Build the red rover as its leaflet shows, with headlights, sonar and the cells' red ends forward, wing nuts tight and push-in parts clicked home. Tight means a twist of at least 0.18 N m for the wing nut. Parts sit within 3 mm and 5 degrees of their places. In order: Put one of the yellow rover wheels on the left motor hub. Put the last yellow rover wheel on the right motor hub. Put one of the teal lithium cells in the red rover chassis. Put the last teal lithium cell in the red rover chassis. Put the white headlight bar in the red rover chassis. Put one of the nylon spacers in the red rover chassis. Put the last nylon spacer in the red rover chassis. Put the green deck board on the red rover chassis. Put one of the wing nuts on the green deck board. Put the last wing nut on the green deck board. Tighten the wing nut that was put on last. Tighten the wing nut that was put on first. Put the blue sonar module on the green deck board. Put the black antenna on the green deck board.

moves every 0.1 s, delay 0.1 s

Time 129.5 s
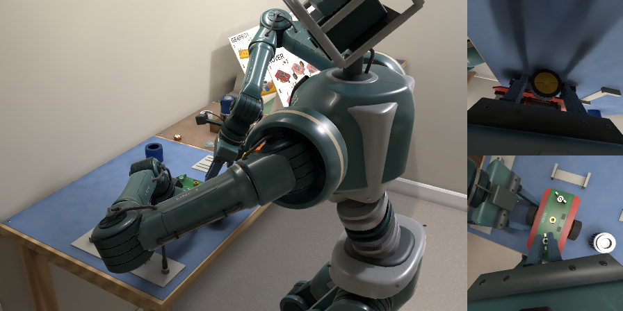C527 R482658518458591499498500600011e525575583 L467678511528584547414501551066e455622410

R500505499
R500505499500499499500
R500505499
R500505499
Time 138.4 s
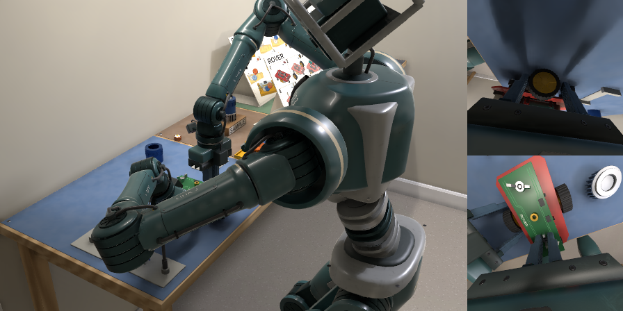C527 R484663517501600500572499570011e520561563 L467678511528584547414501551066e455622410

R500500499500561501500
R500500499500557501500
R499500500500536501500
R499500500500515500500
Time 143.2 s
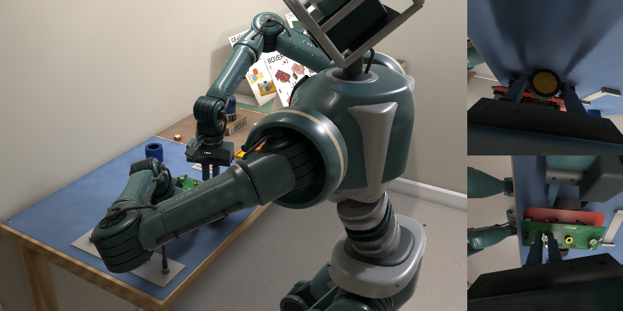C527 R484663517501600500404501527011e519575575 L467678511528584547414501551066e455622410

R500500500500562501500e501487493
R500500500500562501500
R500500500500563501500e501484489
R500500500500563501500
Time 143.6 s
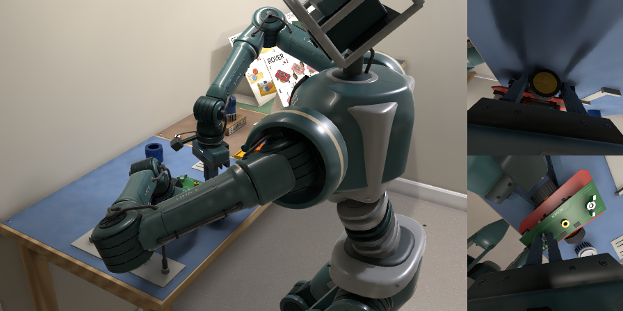C527 R484663517501600500455500589011e520571572 L467678511528584547414501551066e455622410

R500500500500563501500
R500500500500562500500e501484486
R500500500500563500500
R500500500500563500500
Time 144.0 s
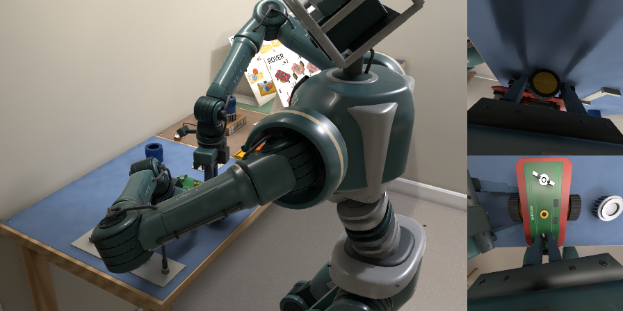C527 R484663517500600500542500591011e520565567 L467678511528584547414501551066e455622410

R500500500500563501500
R500500500500563501500
R500500500500562501500
R500500501500549500500
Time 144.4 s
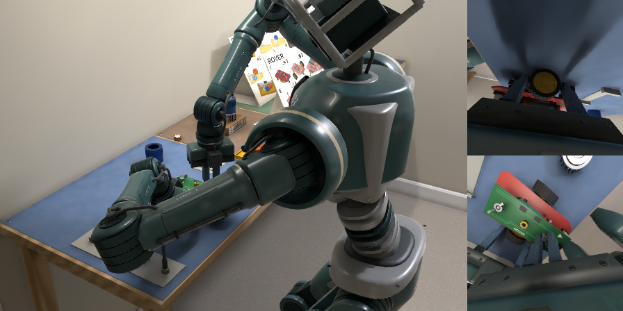C527 R484663517500600500597500523011e521558559 L467678511528584547414501551066e455622410

R500500501500526500500
hold
hold
hold
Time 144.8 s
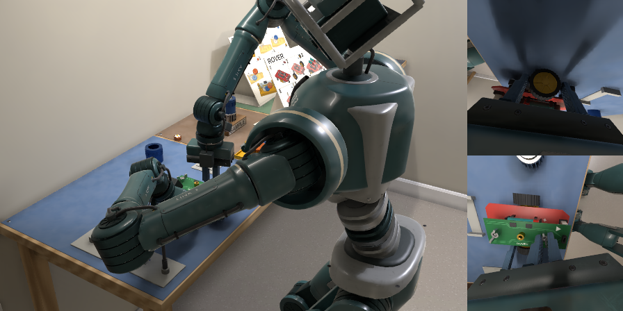C527 R484663517500600500598500479011e522555555 L467678511528584547414501551066e455622410

R500500500500500500526
hold
hold
hold
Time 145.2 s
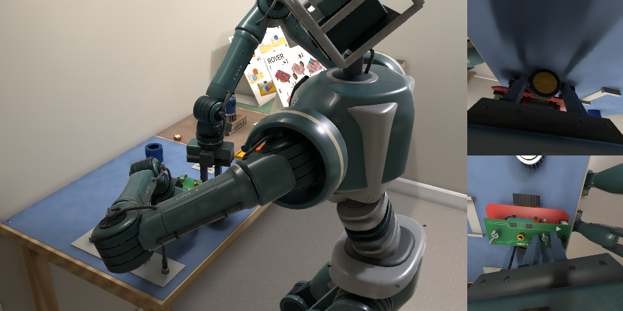C527 R484663517500600500598500478027e522555555 L467678511528584547414501551066e455622410

hold
hold
R500500500500486500500
R500500500500462500500
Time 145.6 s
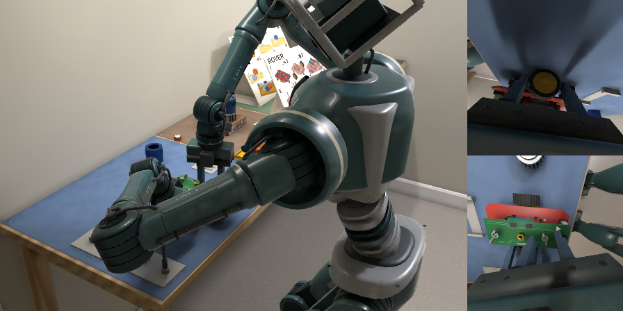C527 R484663517500600500598500479037e522555555 L467678511528584547414501551066e455622410

R500500500500445500500
R500500501501439500500
R500500501501438500500
R500501500500437499500
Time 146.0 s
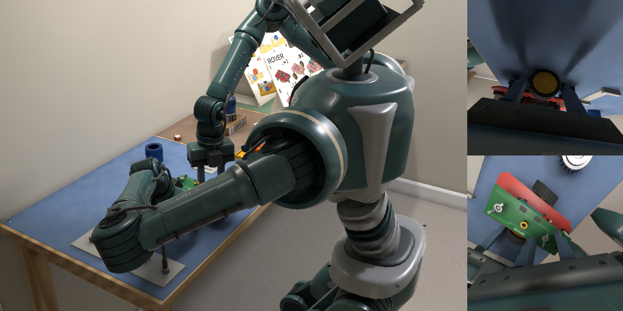C527 R484663517500600500590500544037e521560562 L467678511528584547414501551066e455622410

R500501500500437499500
R500500500500438500500
R500500500501437500500e499512510
R500500500501438500500
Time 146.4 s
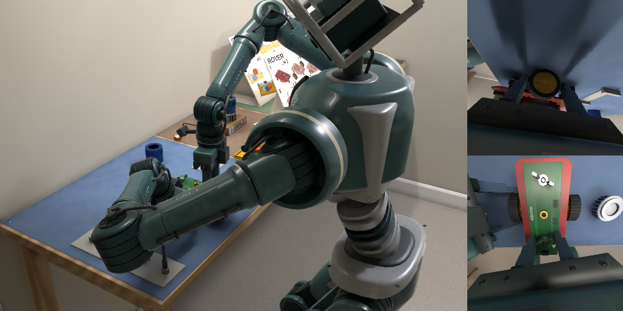C527 R484663517500600500521500598037e520567569 L467678511528584547414501551066e455622410

R500500500500437499500
R500500500500437499500
R500500500500438500500
R500500500500438500500e500509505
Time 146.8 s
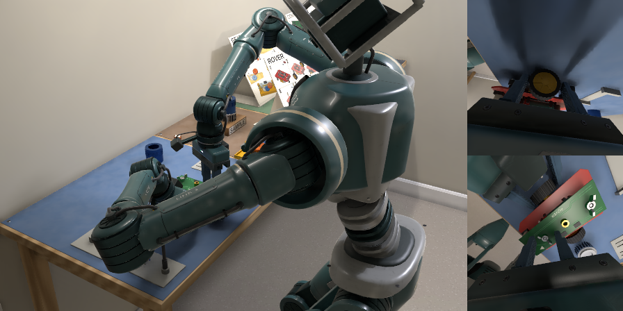C527 R484663517501600500436501577037e520573573 L467678511528584547414501551066e455622410

R500500500500450500500
R500500500500475500500
R500500500500493500500
R500500500
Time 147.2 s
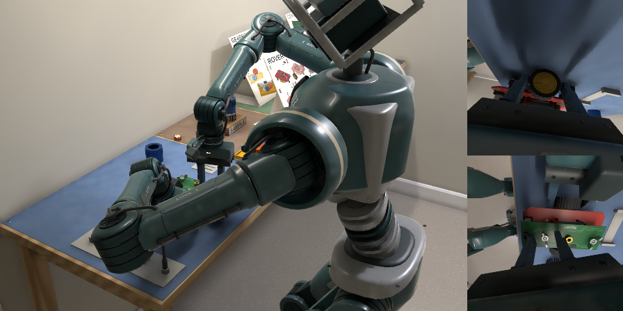C527 R485663517500600500402501521037e520576575 L467678511528584547414501551066e455622410

hold
R500500500500500500463
R500500500
hold
hold
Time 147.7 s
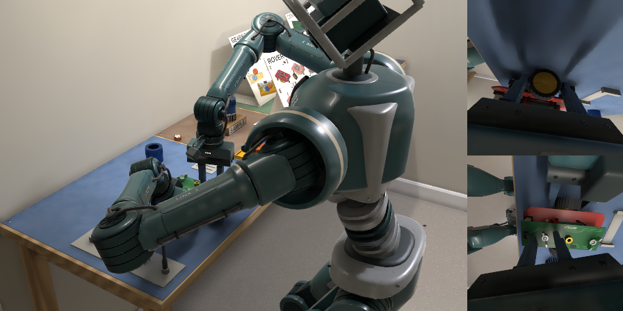C527 R485663517500600500402501521028e520576575 L467678511528584547414501551066e455622410

hold
hold
hold
hold
R500500500500514500500
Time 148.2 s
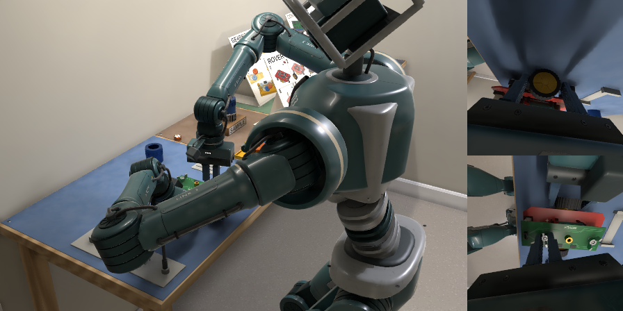C527 R485663517500600500402500521011e520576575 L467678511528584547414501551066e455622410

R500500500500537500500
R500500500500555500500
R500500500500562500500e500487492
R500500500500562500500
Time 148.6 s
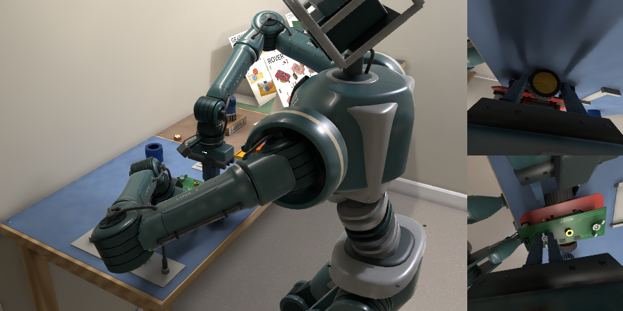C527 R485663517501600500421501561011e520574574 L467678511528584547414501551066e455622410

R499500500500563501500
R499500500500563501500
R500500500500563501500e501484488
R500500501500563501500
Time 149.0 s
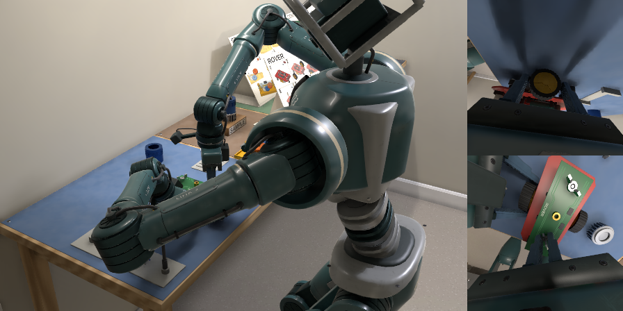C527 R485663517501600500498500600011e520569570 L467678511528584547414501551066e455622410

R500500501500563501500
R500500501500563500500e501483482
R500500501500562500500
R500500501500562501500
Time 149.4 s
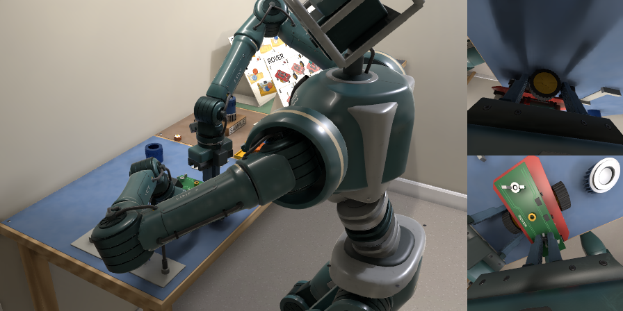C527 R485663517501600500577500563011e520562564 L467678511528584547414501551066e455622410

R500500501500562501500
R500500501500549500500
R500500501500526500500
hold
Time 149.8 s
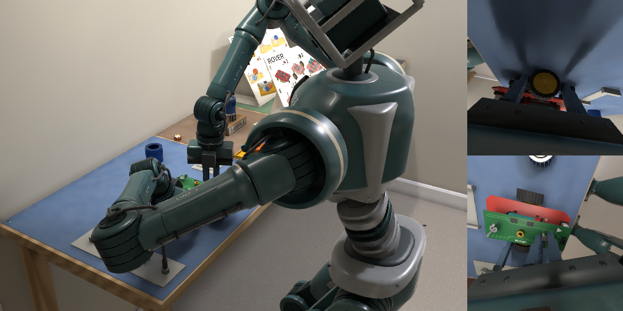C527 R485663517501600500599499486011e521556556 L467678511529584547414501551066e455622410

hold
hold
R500500500501500500526
hold
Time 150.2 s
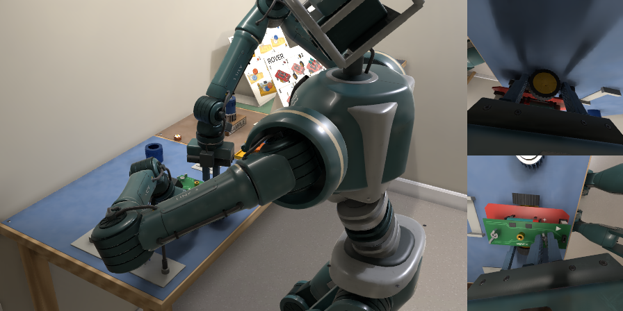C527 R485663517500600500598499479011e522555556 L467678511528584547414501551066e455622410

hold
hold
hold
hold
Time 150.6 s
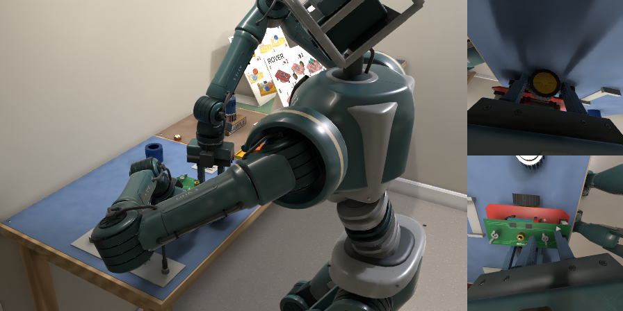C527 R485663517500600501598500479037e521555555 L467678511528584547414501551066e455622410

R500500500500486500500
R500500500500462500500
R500500500500445499500
R500500500500438499500
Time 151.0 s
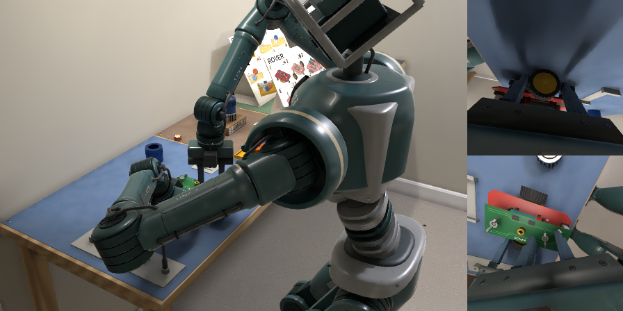C527 R485663517500600500599500513037e521556558 L467678511528584547414501551066e455622410

R499500500500438500500
R500500500500437500500
R500500500500438500500
R500500500501438499500
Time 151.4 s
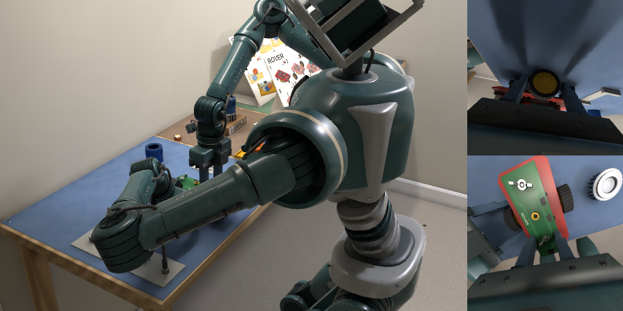C527 R485663517500600500552500586037e520564566 L467678511528584547414501551066e455622410

R500501500501438499500
R500500500500437500500
R500500500500438500500e500512509
R500500500500437499500
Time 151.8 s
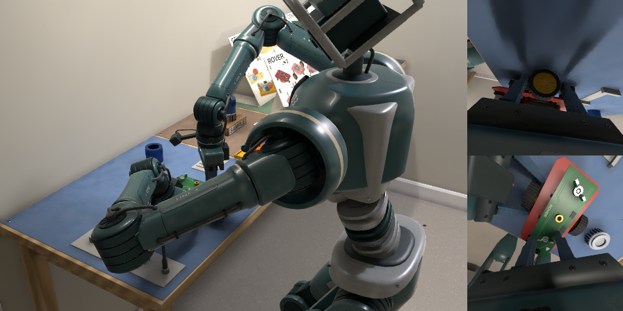C527 R484663517500600500466500594037e520570572 L467678511528584547414501551066e455622410

R500500499500437499500
R500501500500437499500
R500500500500451500500e500506503
R500500500500475500500
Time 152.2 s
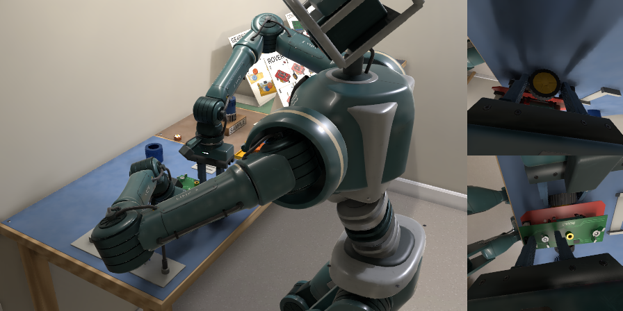C527 R484663517501600500406501533037e519576575 L467678511528584547414501551066e455622410

hold
hold
hold
R500500500500500500463
hold
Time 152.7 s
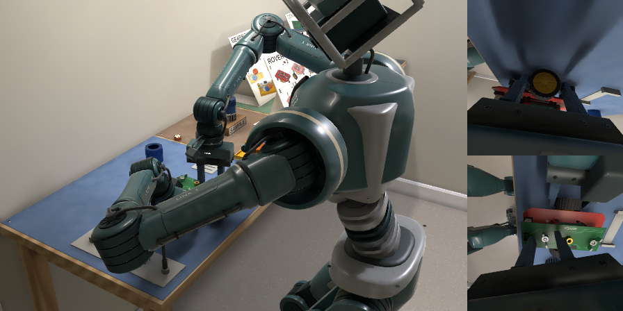C527 R485663517501600500402501521037e519576575 L467678511528584547414501551066e455622410

hold
hold
hold
hold
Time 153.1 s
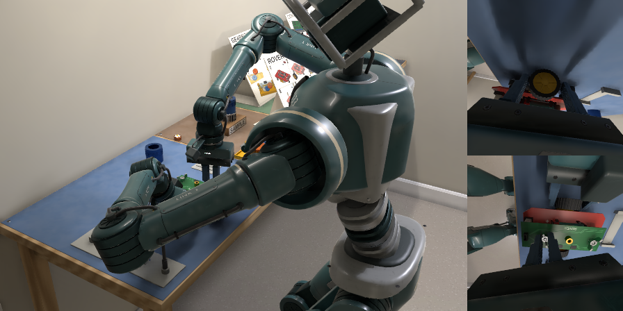C527 R485663517501600500402501521012e519576575 L467678511528584547414501551066e455622410

hold
hold
R500500500500513500500
R500500500500537501500
R500500500500555501500
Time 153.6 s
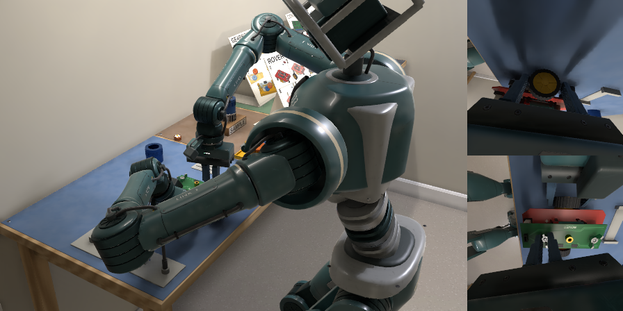C527 R484663517501600500406501533011e519576575 L467678511528584547414501551066e455622410

R500500500500562501500e500487492
R500500500500563500500
R500500500500563500500
R500500500500563501500
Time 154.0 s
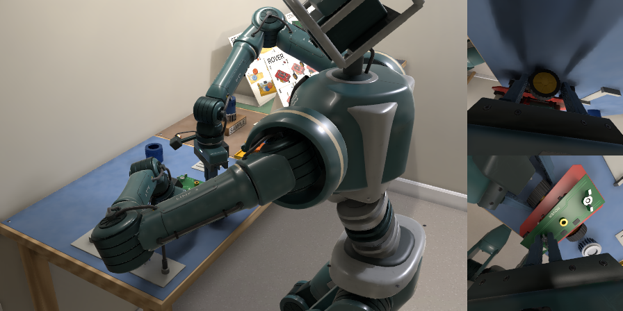C527 R484663517501600500466500594011e520572572 L467678511528584547414501551066e455622410

R500500499500562501500e500485487
R500500499500563501500
R500500499500563500500
R500500500499563501500e502483484
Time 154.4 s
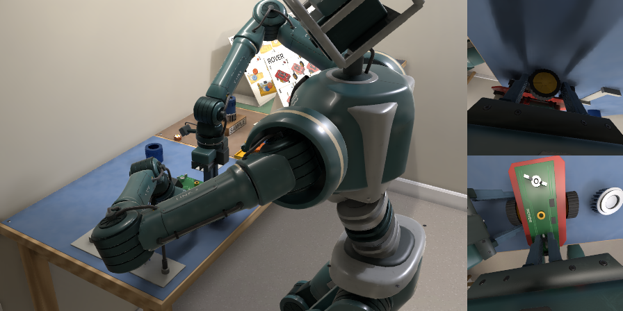C527 R484663517500600500552500585011e520566568 L467678511528584547414501551066e455622410

R500500500499562501500
R500499500500562500500
R500499500500562500500
R500499500500550501500
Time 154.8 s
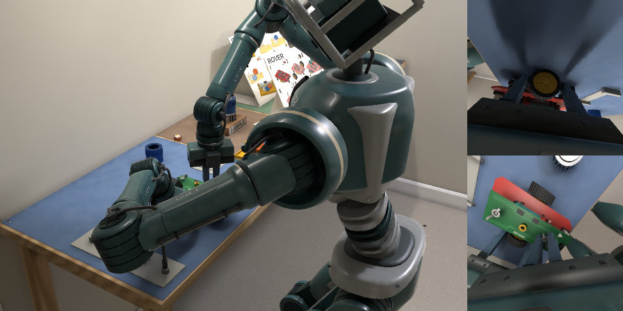C527 R484663517501600500599499513011e521559561 L467678511529584547414501551066e455622410

R500499500500526501500
hold
hold
R500499501500500500500
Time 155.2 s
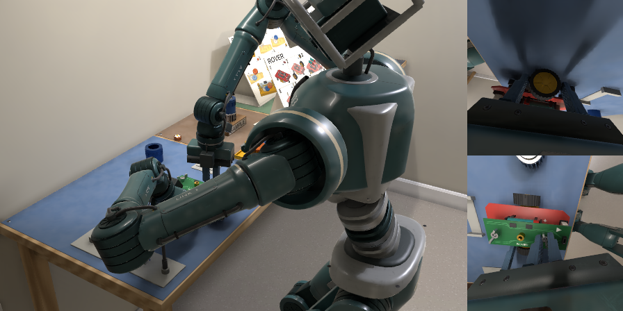C527 R485663517500600500598500479011e521556556 L467678511528584547414501551066e455622410

hold
R500499500500500500526
hold
hold
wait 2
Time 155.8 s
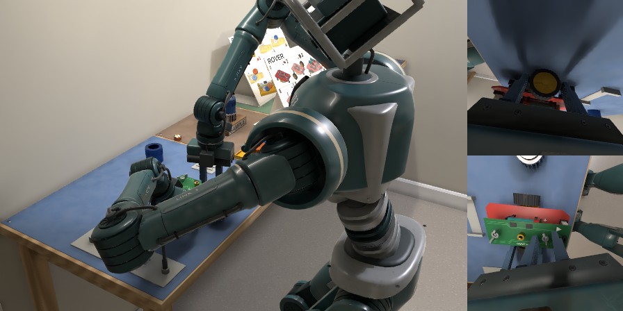C527 R484663517500600500598500479031e522556556 L467678511528584547414501551066e455622410

hold
R500501500500486500500
R500501500501463500500
R500500500501445499500
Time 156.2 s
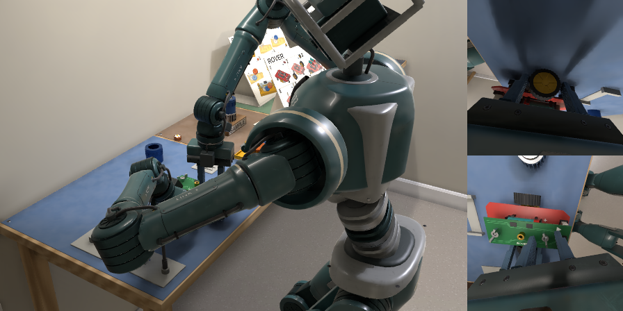C527 R484663517500600500599500486037e521556557 L467678511528584547414501551066e455622410

R500500500500438499500
R499500500500437499500
R500500500500437500500
R500500500500438500500
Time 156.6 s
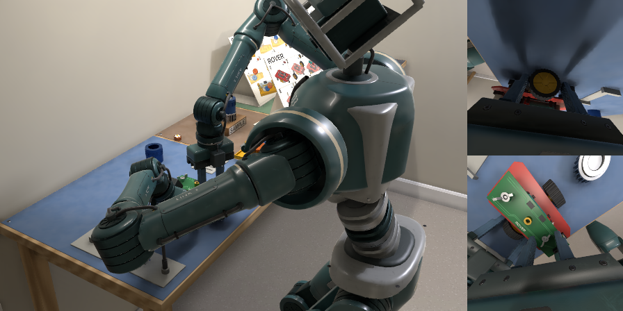C527 R484663517501600500577499564037e520563565 L467678511528584547414501551066e455622410

R500500500500438500500
R500500500500438500500
R500500500500437500500e499512509
R500500500501437499500
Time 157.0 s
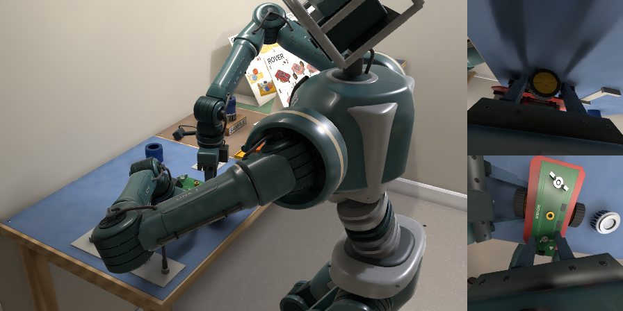C527 R484663517500600500499500600037e520569571 L467678511528584547414501551066e455622410

R500500500501437499500
R500500500500437500500
R500501500500438500500
R500501500500452499500
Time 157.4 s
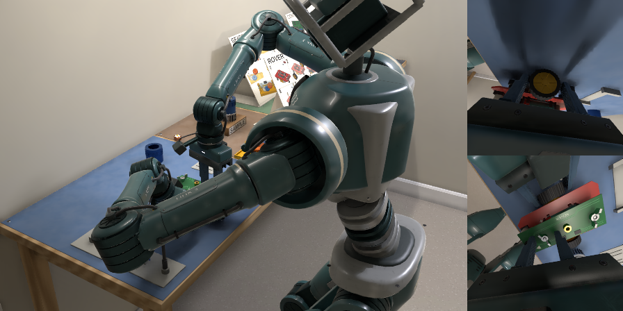C527 R484663517501600500421500561037e519575574 L467678511528584547414501551066e455622410

R500500500500474499500
hold
hold
hold
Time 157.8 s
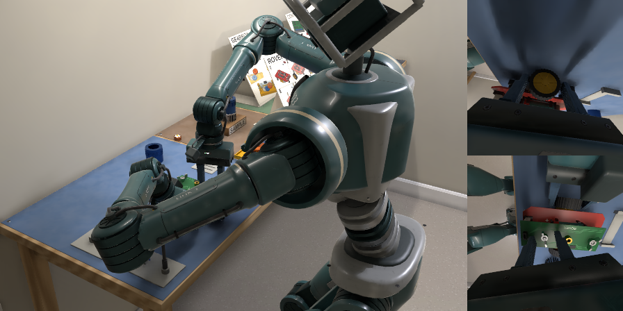C527 R484663517501600500402501520037e519577576 L467678511528584547414501551066e455621410

R500500499500500500463
hold
hold
hold
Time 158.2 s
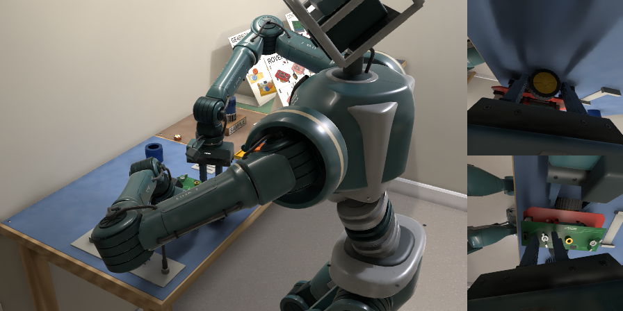C527 R485663517501600500402501520021e519577576 L467678511528584547414501551066e455621410

hold
hold
R500500500500514501500e501494498
R500500500500538501500
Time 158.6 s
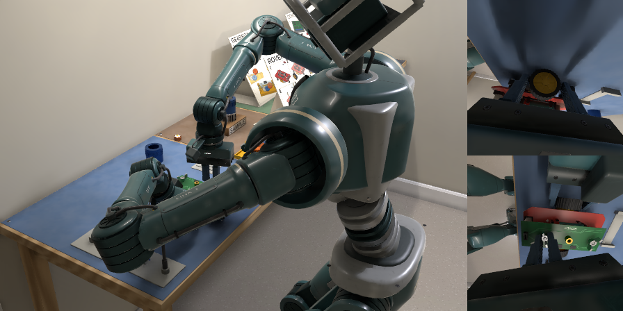C527 R485663517501600500402501522012e519577576 L467678511528584547414501551066e455621410

R500500500500555500500
R499500500500562500500e500487492
R499500500500563501500
R499500501500563501500
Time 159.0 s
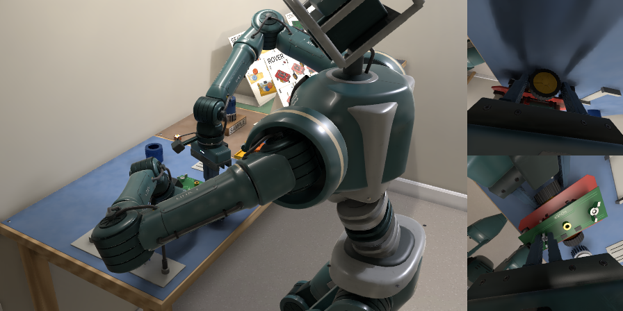C527 R485663517501600500446501584011e519573573 L467678511528584547414501551066e455622410

R500500501500562501500
R500500501500562501500e501485489
R500500500500563500500
R500500500500563500500
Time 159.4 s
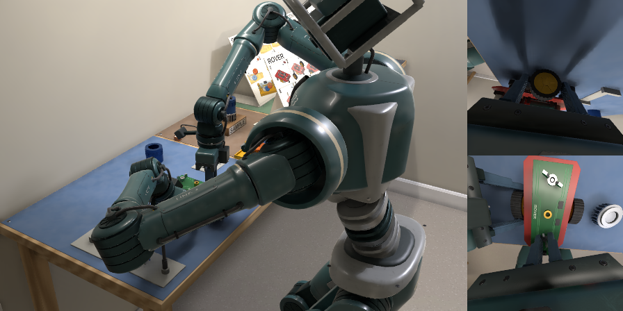C527 R484663517500600500531500595011e520568570 L467678511528584547414501551066e455622410

R500500501500563500500
R500500501500563501500e502481481
R500500501500562501500
R500500501500562501500
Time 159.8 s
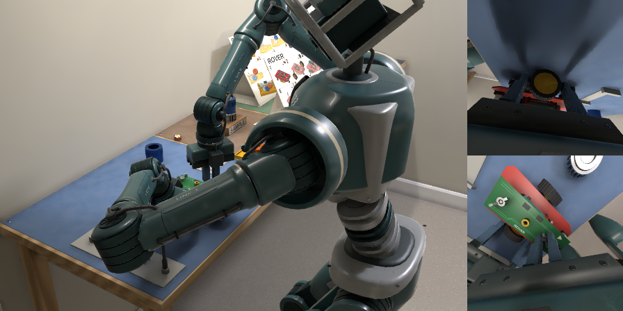C527 R484663517500600500594500534011e520561563 L467678511528584547414501551066e455622410

R500499501500549500500
R500499501500526500500
hold
hold
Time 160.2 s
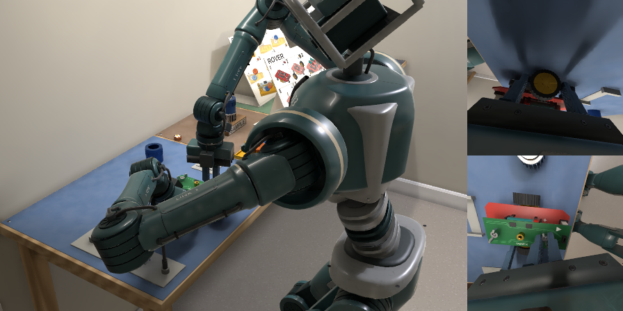C527 R484663517500600500598499479011e521556557 L467678511529584547414501551066e455622410

hold
hold
hold
R500498499
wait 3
R500499500500500500526
hold
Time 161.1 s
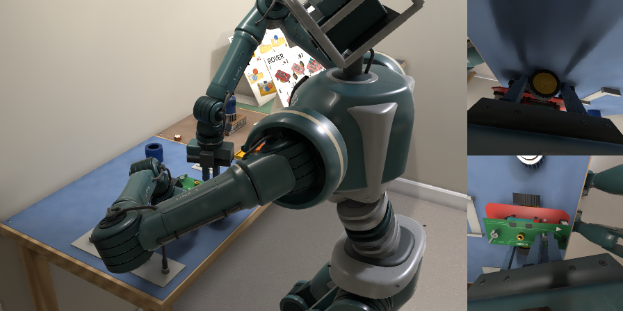C527 R484663517501600500598499479012e521556557 L467678511528584547414501551066e455622410

hold
R500500500
hold
hold
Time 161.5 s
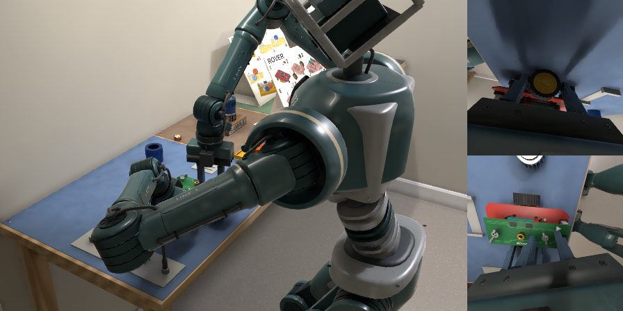C527 R484663517501600500598499479037e521556557 L467678511528584547414501551066e455622410

R500500500501487500500
R500500500501463500500
R500500500500445500500
R501501500500438499500
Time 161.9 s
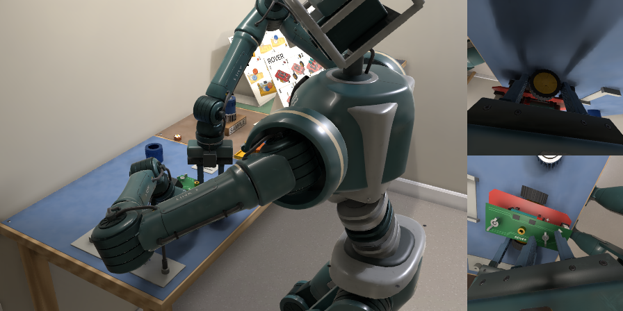C527 R484663517500600501599500512037e521558559 L467678511528584547414501551066e455622410

R500501500500437499500
R500500499500438500500
R500500500500437500500
R500500500500438500500
